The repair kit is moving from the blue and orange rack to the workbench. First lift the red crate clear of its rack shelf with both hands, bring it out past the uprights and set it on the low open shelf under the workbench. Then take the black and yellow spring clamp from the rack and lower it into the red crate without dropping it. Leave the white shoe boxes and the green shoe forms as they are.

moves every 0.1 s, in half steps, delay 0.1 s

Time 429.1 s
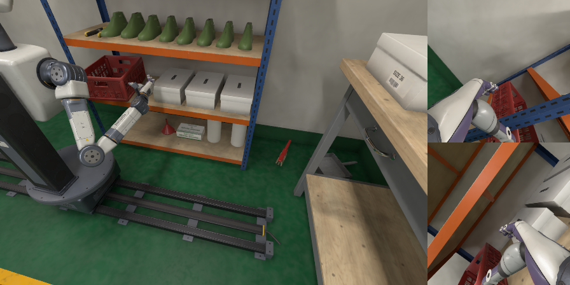C542 R398620511434491575575491565096t515488623i521606624m504606625r487607622l472604602e368656395 L241617546596500528528483405096t515512623i521394624m504394625r487393622l472396602e209657438

hold
R505506505 L494508511
R516516513 L485520530
R524528523 L478536553
R530538528t500501500i500499500m500499500r500499500l500499500 L473550570t500499500i500501500m500501500r500501500l500501500
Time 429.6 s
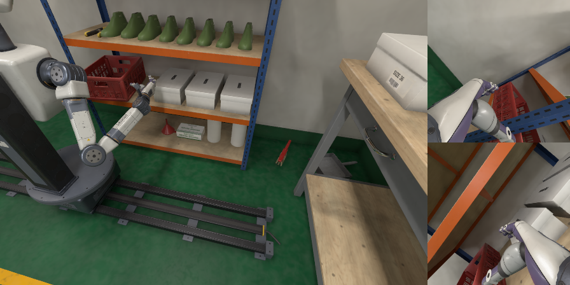C542 R400623513434491575575491565096t515488623i521606624m504606625r487607622l472604602e369656397 L239620550596499528528483405096t515512623i521394624m504394625r487393622l472396602e209657440

R517548529497500495500t500512501i500488501m500488500r500488500l500491505 L483560570501500506500t500489501i500512501m500512500r500512500l500509505
R493556525490498488500t500511501i500487501l500492504 L504564558501502514500i500513501l500508504
R469562517485496481500t500514501i500487501m500488500r500489500 L527568541500506522500t500485501i500513501m500512500r500512500
R449568511482494476500t500513500i500488500m500488500r500488500l501490504 L546570526501508529500t500487500i500512500m500512500r500512500l501510504
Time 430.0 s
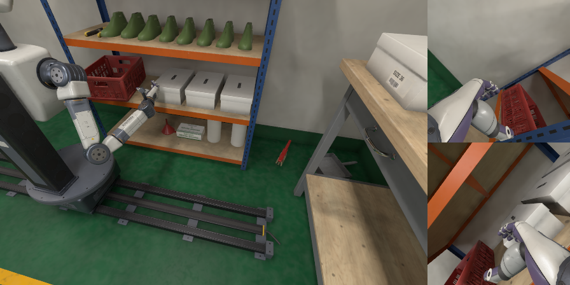C542 R401634519433498574574489567081t515498624i521594625m504596625r488596622l472596607e370659402 L237634564596506526527486405081t515502624i521406625m504405625r487404622l472404607e207659451

R438568507480492474500t500513500i500489500m500488500r500488500l500487502 L556570514503506531500t500487500i500511500m500512500r500512500l500513502
R433568502481492472500t500512500i500490500m500488500r500488500l500487501 L560570505503506531500t500488500i500510500m500512500r500512500l500513501
R431570498481492470500t500501500i500501500m500499500r500494500l500495500 L562574497504508533500t500499500i500499500m500501500r500506500l500505500
R430570494483490471500t501511499i500495499m500498499r500495500l500498499 L561576488506510534500t500489499i500505499m500502499r500505500l500502499
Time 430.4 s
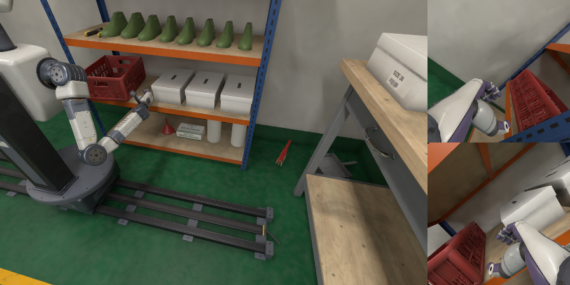C542 R388650520431522569567485572053t515513624i521581626m504582625r488582622l473581609e368657398 L250650567594527521524493403053t515487624i521419626m504418625r488418622l473419609e208660453

R431570490483490471500t500503500i500495500m500495500r500496500l500498500 L557580478509510532500t500497500i500505500m500505500r500504500l500502500
R433570486483490471500i500495500m500495500 L548580468509508530500i500505500m500505500
R438572481485488469500t499499500i500498500m500495500 L540584460509510530500t500501500i500502500m500504500e519500461
R445574478487488469500t500511498i500494499e505480470 L531586453511512530500t501488498i500506499
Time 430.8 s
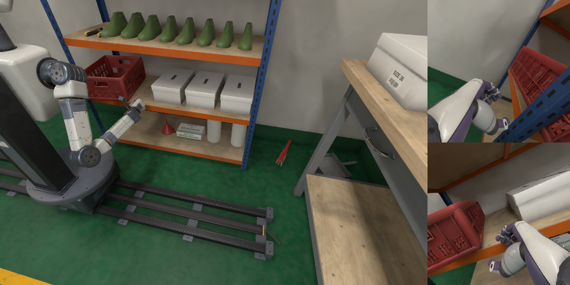C542 R373666517434545560558480579046t515517624i521577626m504578625r488578622l473579609e363655393 L261668561586548517517504402045t515483624i521423626m504422625r488423622l473421609e212661449

R447576476489486470500t502523495i500488498m500496499e519476471 L528586446513512531500t502475495i500512498m500505499
R452574475489486470500t500498500i500501500m500499500e508484479 L527582442513510529500t500495500i500503500m500502500
R456572476491486470500e492492486 L529578438513510529500t499510502i500495501m500500501
R455570478493486470500m500501501e485496491 L532578435515510529500m500498501
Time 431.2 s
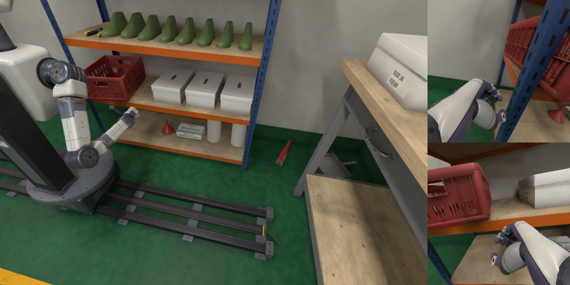C542 R362683512441564549544475586031t516527623i521571625m504575625r488577622l473579609e364651388 L267688549575565516506516402026t516469623i521430625m504425625r488423622l473421609e214659439

R456564482493486470500e484498497 L538572434516510525500
R456564484493486470500m500501500e482502499 L547570429516510525500
R457560488495486469500e492502501 L553562428518508526500e511484459
R459556491497486469500e502502502 L561554430518506524500e515484462
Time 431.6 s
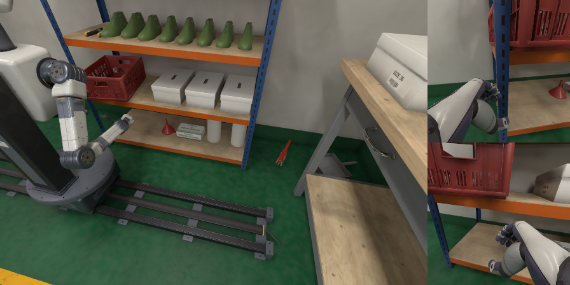C542 R353698507453578540529471591044t515517624i521576625m504576625r488577622l473579609e361651387 L275704535562576519495528404043t515482625i521424626m504424626r488423622l473421609e217656428

R462552495499486469500 L567546431519504522500
R464550500499486469500e486510512 L575540432520500522500
R468546507501488470500e481514517 L578528437520496522500
R471544513504490468500e472516519 L582518439521494520500
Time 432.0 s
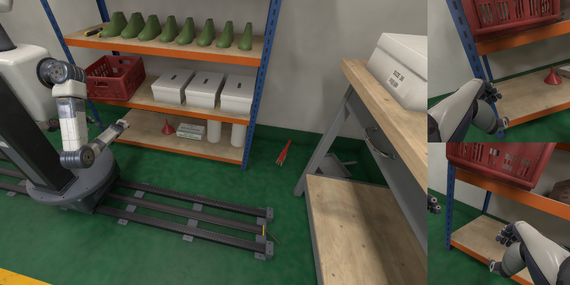C542 R345710506468588535511467594044t515517624i521576625m504577625r488577622l473579609e359652388 L290713520548582530488541410043t515482625i521424626m504424626r488423622l473421609e225653419

R477534514505492472500e468514519 L568510451519494518500
R484524511503494480500 L549508466514494513500e542490481
R491514506502496488500 L530504481507496507500e517496495
Le504500499
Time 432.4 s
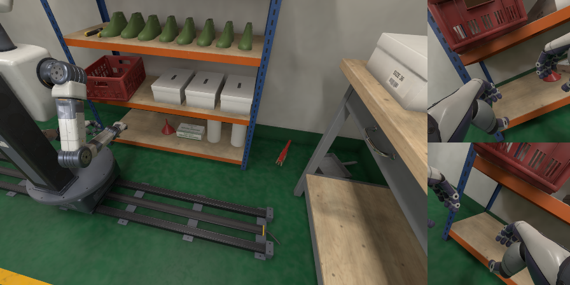C542 R341717509483591537500463593044t515517624i521576625m504577625r488577622l473579609e354655392 L303716511537583543486550415043t515482625i521424626m504424626r488423622l473421609e240650411

L502500498
hold
hold
R500498500 L500498500
R500490500e500488502 L500490500e500488500
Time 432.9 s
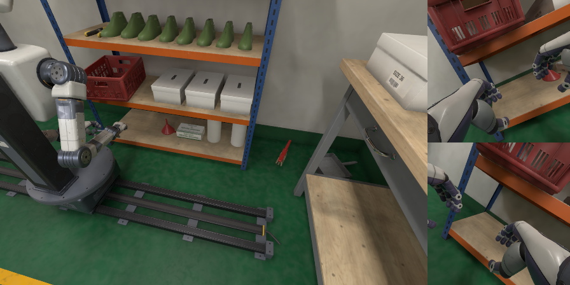C542 R341717509483591537499462593044t515517624i521576625m504577625r488577622l473579609e353655392 L303716511536583543486550415043t515482625i521424626m504424626r488423622l473421609e241650410

R500478500e500476502 L500478500e500476502
R500468500e500466502 L500468500e498466502
R500458500e500460500 L500460500e500460500
R500450500e498456498 L500450500e503454494
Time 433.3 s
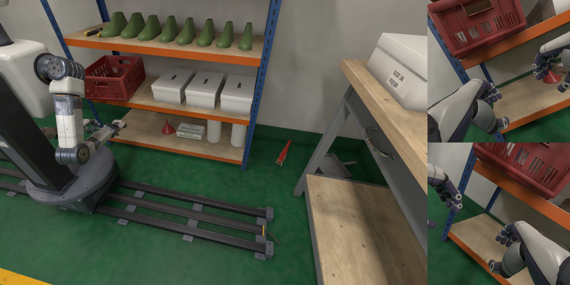C542 R341711509483591537499462593044t515517624i521576625m504577625r488577622l473579609e353651392 L303710511536583543486550415043t515482625i521424626m504424626r488423622l473421609e241645410

R500448500e496456497 L500448500e505454495
R500452500e496458499 L500450500e503454494
R500460500e500460500 L500460500e500460500
R500462500e500462500 L500462500e500462502
